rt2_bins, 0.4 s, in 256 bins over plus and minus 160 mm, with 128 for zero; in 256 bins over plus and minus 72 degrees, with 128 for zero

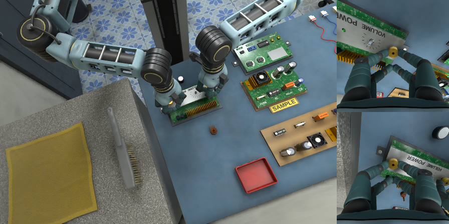R 481 -66 56, 7 4 -100, -51 86 0, 15, tips 18 -15 131, 19 17 131, -19 6 127, -19 -6 127. L 460 81 54, 7 5 -100, -52 85 0, 15, tips 19 16 130, 19 -15 130, -19 -6 127, -19 6 127. Base. Camera 731 -40 660, -35 -7 -93, 19 97 -14

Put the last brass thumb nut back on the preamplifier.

0 124 132 128 128 128 168 203 128 116 132 128 143 133 128 136 130 128 120 130 124 132 129 128 128 168 203 128 138 130 128 113 133 128 120 130 128 137 131 128 128 128
